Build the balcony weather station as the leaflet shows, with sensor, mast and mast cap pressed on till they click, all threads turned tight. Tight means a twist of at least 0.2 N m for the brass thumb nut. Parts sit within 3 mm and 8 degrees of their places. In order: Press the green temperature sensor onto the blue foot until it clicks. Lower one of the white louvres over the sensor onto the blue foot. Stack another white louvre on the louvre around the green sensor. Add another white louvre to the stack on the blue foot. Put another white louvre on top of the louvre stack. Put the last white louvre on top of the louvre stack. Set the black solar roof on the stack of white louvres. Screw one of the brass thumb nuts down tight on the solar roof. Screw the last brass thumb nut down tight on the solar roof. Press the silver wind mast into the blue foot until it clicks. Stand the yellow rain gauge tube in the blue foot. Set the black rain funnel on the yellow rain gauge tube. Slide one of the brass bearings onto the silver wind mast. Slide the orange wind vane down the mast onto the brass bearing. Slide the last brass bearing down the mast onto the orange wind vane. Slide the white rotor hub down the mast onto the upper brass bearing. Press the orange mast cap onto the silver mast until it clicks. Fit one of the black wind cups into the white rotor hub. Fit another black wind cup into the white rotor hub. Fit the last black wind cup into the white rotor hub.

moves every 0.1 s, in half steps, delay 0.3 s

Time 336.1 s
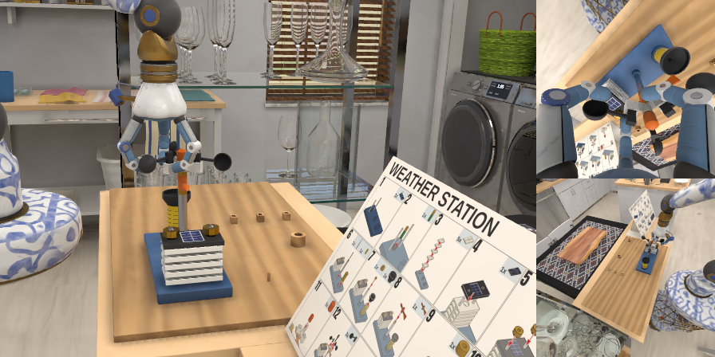C515 R458565495500600502583499556046t500469633i527515633m473516633e386465505

R498500501
R498500501
hold
hold
hold
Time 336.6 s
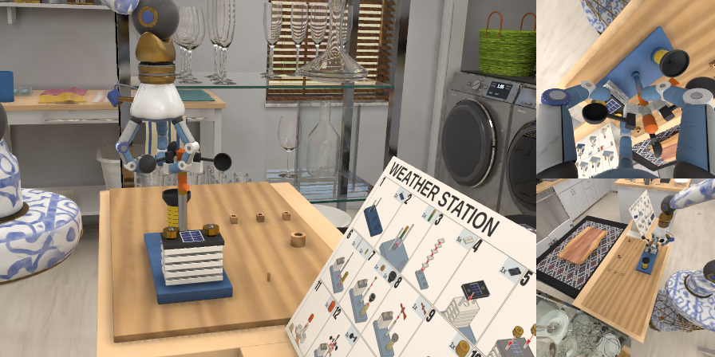C515 R457566495500600502583499556046t500469633i527515633m473516633e385464505

R503498498
R507494495
R505480497
R502466499
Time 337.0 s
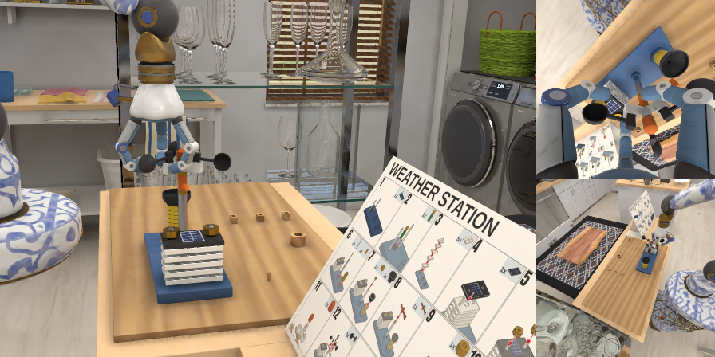C515 R457566495500600502583499556046t500469633i527515633m473516633e385464505

R497462499
R499466498
R500476500
R500486500
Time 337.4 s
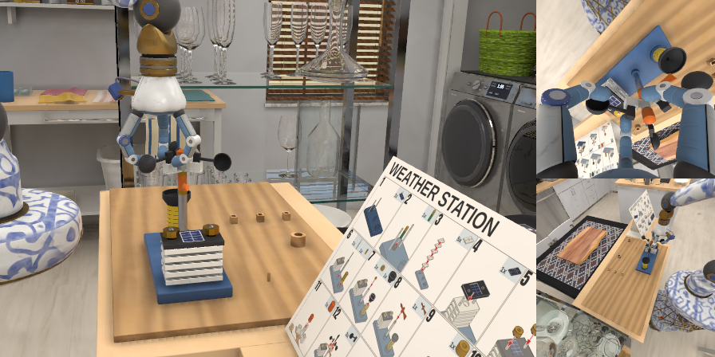C515 R458561495500600502583499556046t500469633i527515633m473516633e384464505

R500492500
hold
hold
hold
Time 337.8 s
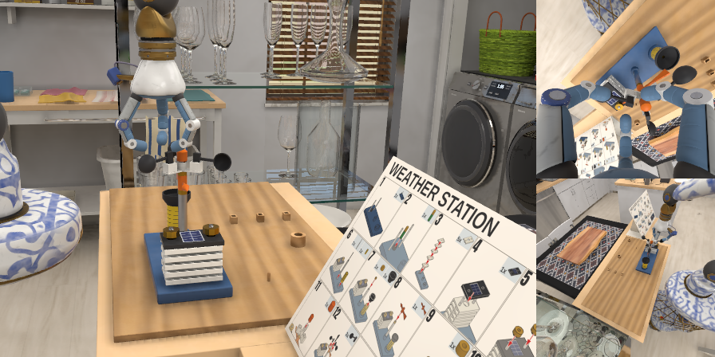C515 R458556495500600502583499556046t500469633i527515633m473516633e382464506

R496476512
R492454527
R486446543
R485448552
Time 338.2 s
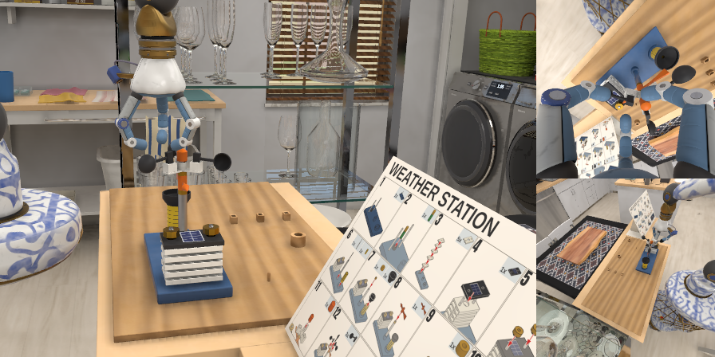C515 R458555495500600502583499556046t500469633i527515633m473516633e382464506

R490462541
R494480526
R498490511
R499494506
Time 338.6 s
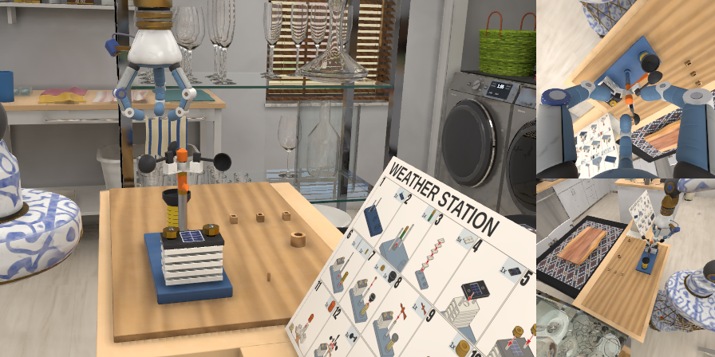C515 R455544504500600501583499556046t500469633i527515633m473516633e375464507

hold
hold
hold
R504500485500502500500
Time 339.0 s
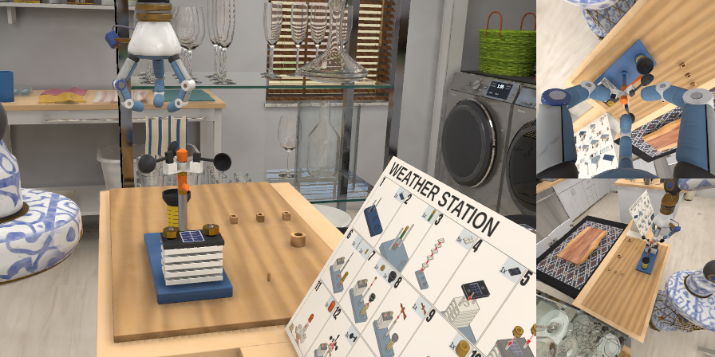C515 R454542507500600502583499556046t500469633i527515633m473516633e374464507

R508504470
R514528454
R517550447498500501500
R512554458
R507544475
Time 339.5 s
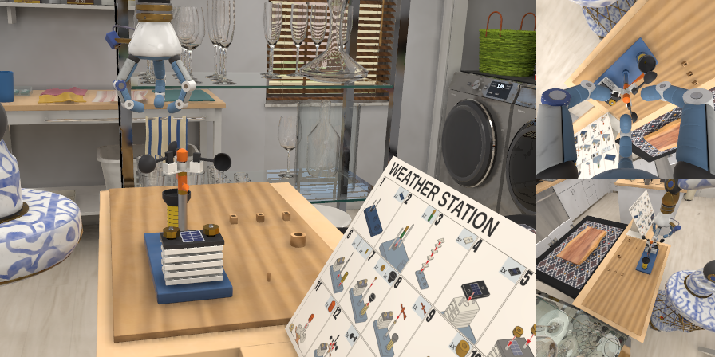C515 R455542504500600502583499556046t500469633i527515633m473516633e375464507

R503530491
R501518497
R500510500
hold
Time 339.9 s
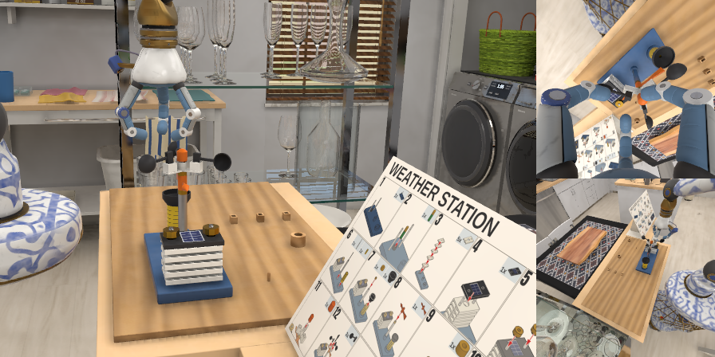C515 R458552495499600501583500556046t500469633i527515633m473516633e381464506

R500500500
hold
hold
R502516499
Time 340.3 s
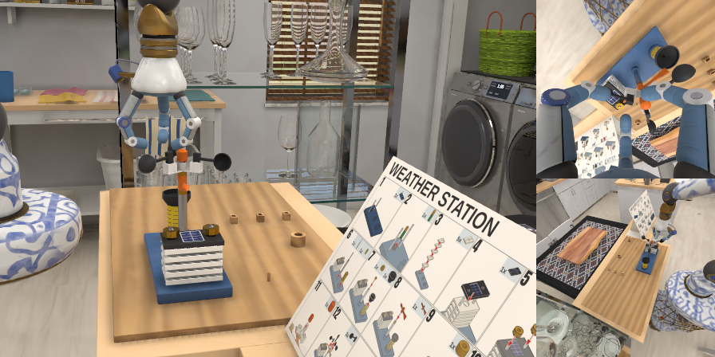C515 R458555495499600501583500555046t500469633i527515633m473516633e382464505

R503532498
R503536498
R500532500
R500526500
R498524501
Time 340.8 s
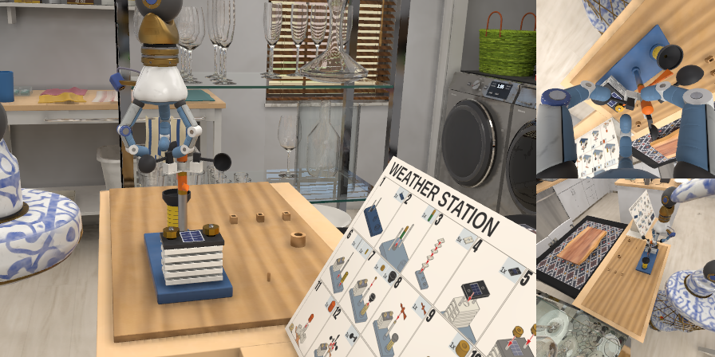C515 R458560494499600501583500555046t500469633i527515633m473516633e384464505

R497514502
R495504503
R494500502
R494500502
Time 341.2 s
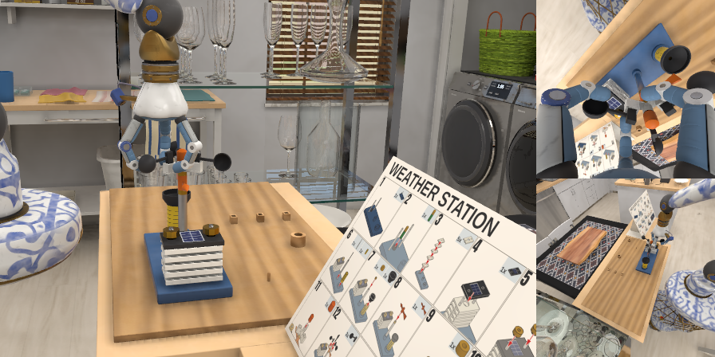C515 R458565494499600501583500555046t500469633i527515633m473516633e387465505

R495498503
R497498502
hold
R500500500
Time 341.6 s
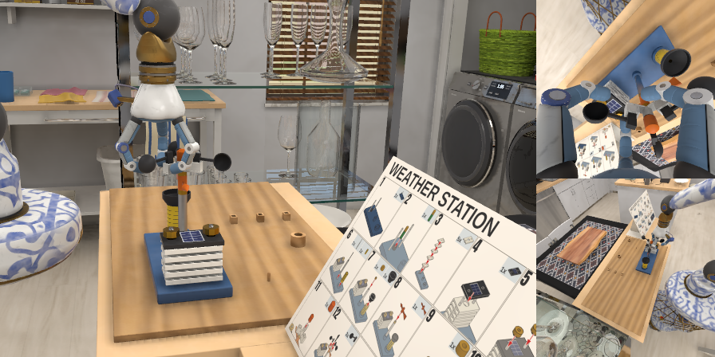C515 R457566495499600501583500555046t500469633i527515633m473516633e386464505

hold
hold
R503498498
R507494495
R505480497
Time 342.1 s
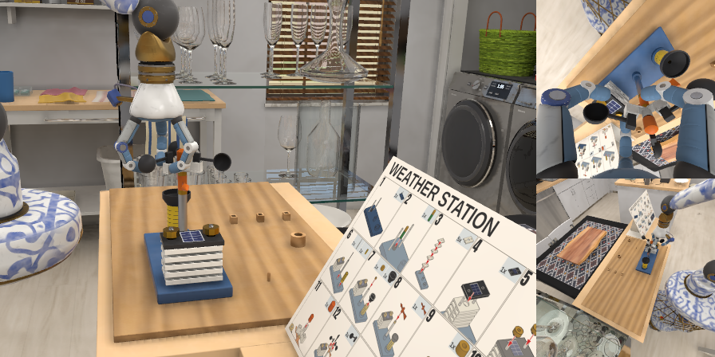C515 R457565495499600501583500555046t500469633i527515633m473516633e385464505

R500466500
R498462501
R500466500
R500476500
